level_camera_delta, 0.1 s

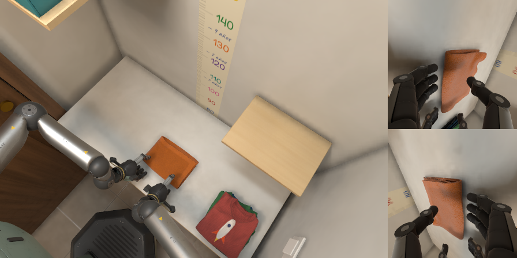R -107 1116 165, 30 78 55, -51 61 -60, 56, tips 0 -38 145, 23 36 147, 0 36 146, -23 36 146. L -217 1115 249, 47 78 42, 46 -61 64, 57, tips 0 38 145, 23 -37 147, 0 -37 147, -23 -37 147. Base. Camera 1176, 1 94 35, 100 -1 0

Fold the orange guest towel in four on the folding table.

R501502501501501499501t500500500i500499500m500500500r500500500 L500503502501499500499t500499500i500501500m500501500r500501500 B500500500
